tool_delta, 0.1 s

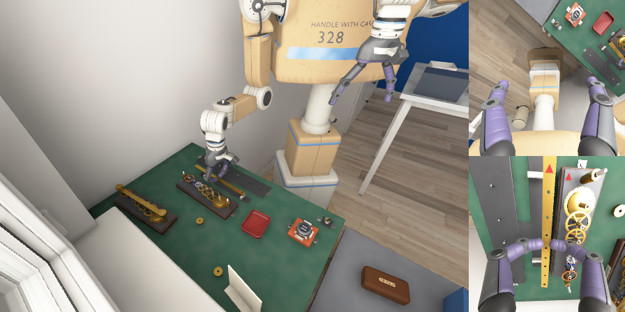R -73 566 547, -3 100 -4, -62 -5 -79, 8, tips 0 -13 130, 0 11 130. L 327 257 535, 0 100 0, -100 0 -5, 126, tips 0 75 146, 0 -74 147. Base. Camera 1448, -2 64 77, 100 2 0

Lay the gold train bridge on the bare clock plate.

R491533481504499500492t500505497i500493497 L500500500 B500500500
